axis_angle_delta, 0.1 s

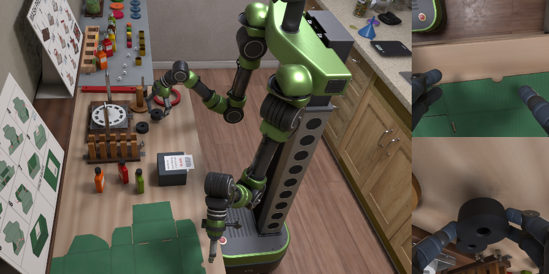R 481 -205 48, 22 34 -91, -83 55 0, 50, tips 0 -32 145, 12 36 146, -12 34 147. L 341 509 83, 0 0 -100, 17 98 0, 90, tips 0 54 145, 12 -53 147, -12 -53 147. Base. Camera 550 1103 1170, -17 -70 -69, -98 15 9

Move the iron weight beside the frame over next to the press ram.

right position: -0.4 0.0 -0.4; rotation: 0.15 0.46 0.88 1.1; gripper: 3.5; thumb: 0.0 2.1 -0.6; index: 0.0 -1.4 -0.2; middle: 0.0 -2.2 -0.5
left position: 0.0 0.0 0.0; gripper: 9.0; thumb: 0.0 0.0 0.0; index: 0.0 0.0 -0.1; middle: 0.0 0.0 -0.1
base: 0.0 0.0 0.0
